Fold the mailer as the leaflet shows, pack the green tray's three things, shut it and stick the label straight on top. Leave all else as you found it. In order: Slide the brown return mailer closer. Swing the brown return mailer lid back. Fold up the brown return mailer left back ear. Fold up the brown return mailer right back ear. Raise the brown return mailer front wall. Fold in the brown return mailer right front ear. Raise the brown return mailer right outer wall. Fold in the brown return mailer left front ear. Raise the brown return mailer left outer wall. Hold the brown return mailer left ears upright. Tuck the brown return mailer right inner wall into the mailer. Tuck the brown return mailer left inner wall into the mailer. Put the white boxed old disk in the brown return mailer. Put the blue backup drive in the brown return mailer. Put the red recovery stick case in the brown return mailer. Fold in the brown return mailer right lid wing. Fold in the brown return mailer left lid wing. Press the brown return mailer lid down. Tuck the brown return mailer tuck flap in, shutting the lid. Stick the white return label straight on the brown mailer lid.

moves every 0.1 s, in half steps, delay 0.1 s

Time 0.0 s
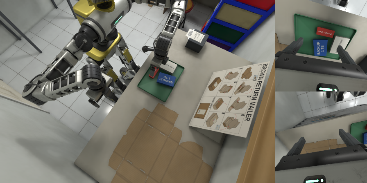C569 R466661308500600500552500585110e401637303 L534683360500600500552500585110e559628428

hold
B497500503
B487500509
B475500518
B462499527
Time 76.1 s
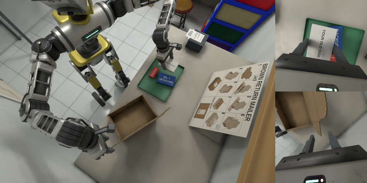C569 R477651252533593486550470419044e403638283 L552686367537591483446507416078e549624448

L447498389498516501500
L449498389498516501500
L448496387497516503500e484490393
L448496387497518503500e476492397
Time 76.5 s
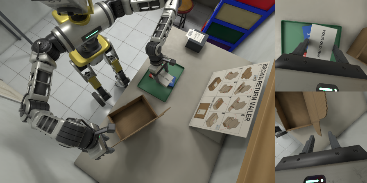C569 R478651252533593486550470419044e403638283 L541685343534592479437506423078e549620424

L445496390498518501500e471500402
L442498391496516501500e464504404
L437498394496516501500e457508406
L432496399498516501500e451506413
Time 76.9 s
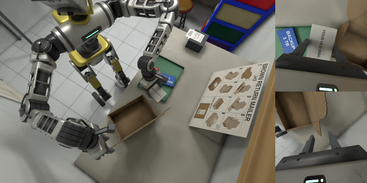C569 R478651252533593486550470419044e403638283 L529685320530592473428503431078e543620402

L424496405498516501500
L419498407496516501500
L416498411496516501500
L418504418498516501500
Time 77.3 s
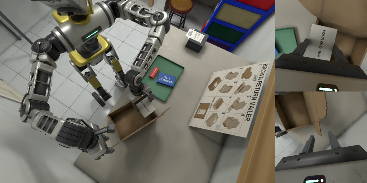C569 R477651252533593486550470419044e403638283 L512685299525591468420501440078e531622383

L435526437498512501500
L458552458498508501500
L483570480
L497576495
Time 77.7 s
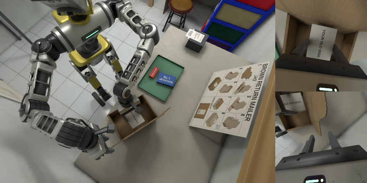C569 R477651252533593486550470419044e403638283 L500692287522591466415500447078e519628371

L502564501
L502546501
L502534501
L499530502500502500513
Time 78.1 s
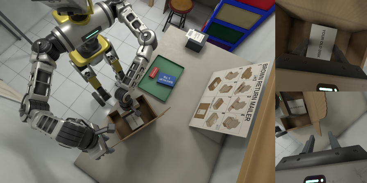C569 R477651252533593486550470419044e403638283 L500704287522591465415500447078e517636370

L499518502
L500506500500500500500
hold
hold
hold
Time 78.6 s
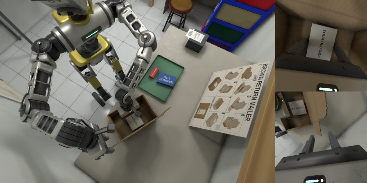C569 R477651252533593486550470419044e403638283 L500708287521591465415500447091e517638370

L496468505
L494436513
L494408519
L501402525500498500500
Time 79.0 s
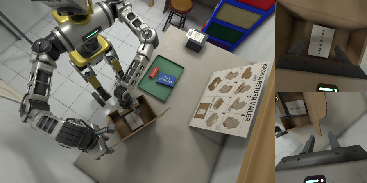C569 R477651252533593486550470419044e403638283 L499699289521591465415500447091e519634371

L531424543500490500500e535446537
L567458561502484501509e551458553
L587484572502480501500
L591494573500478500500
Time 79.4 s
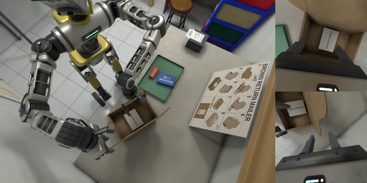C569 R477651252533593486550470419044e403638283 L508685299524591467420500440100e526623379

L588500576500476500500
L585502581502474501500
L578508588502472501500
L572514594500472500500
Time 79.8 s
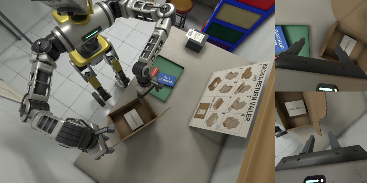C569 R477651252533593486550470419044e403638283 L527685316529591472432500427100e538621394

L565518598500470500500
L560522601502468499500e528502575
L556524600502466499500e523498578
L553522597500468500500
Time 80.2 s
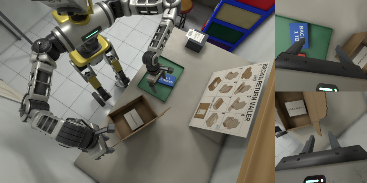C569 R477651252533593486550470419044e403638283 L540689337535591480450500413100e547621411

L546518584500474500500
L537516567502480501500
L520508537502488501500
hold
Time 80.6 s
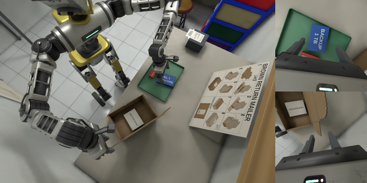C569 R477651252533593486550470419044e403638283 L549693353538591486466500406100e550623426

L500500500
hold
L501506498
L509528496
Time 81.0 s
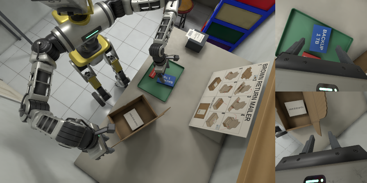C569 R477651252533593486550470419044e403638283 L550693354538591487467500406100e550624428

L518550495500498500500
L516554494
L512548495501500498496
L505540497501500498500e500512485
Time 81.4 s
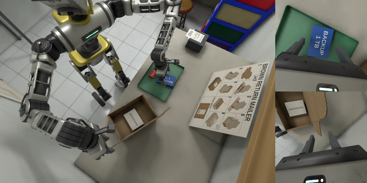C569 R478651252533593486550470419044e403638283 L553702353538591487468500405099e551628426

L502534501500500500496
L500518500
L500506500500500500496
hold
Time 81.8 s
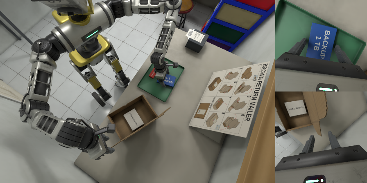C569 R477651252533593486550470419044e403638283 L553708353539591487468501405088e551630424

L500500500500500500496
hold
L500500500500500500496
hold
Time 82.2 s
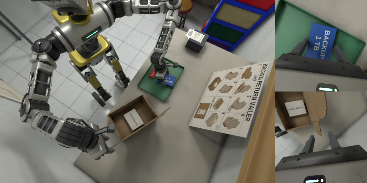C569 R477651252533593486550470419044e403638283 L553708353539591487468501405080e551630423

L500500500500500500496
hold
L500500500500500500496
hold
L500500500500500500496
L500500500500500500505
L500496500
L500482500
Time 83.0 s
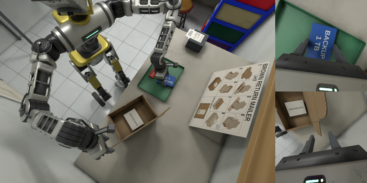C569 R477651252533593486550470419044e403638283 L553708353539591487468501405076e551630423

L500464500
L500456500
L500460500
L500474500
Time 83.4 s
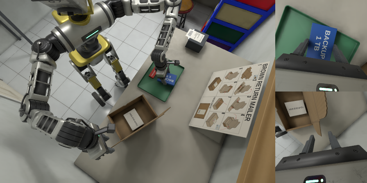C569 R477651252533593486550470419044e403638283 L553701353539591487468500405076e551628425

hold
L500498500
hold
L498494499
L498468499
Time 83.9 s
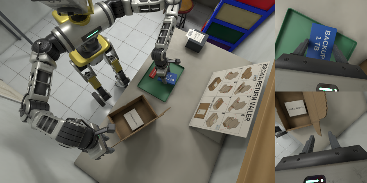C569 R477651252533593486550470419044e403638283 L553699353539591487468501405076e551627426

L496442493498502499500
L479438465498512499500e491468481
L457450433500522500500e486468448
L443468410500528500500e482478426
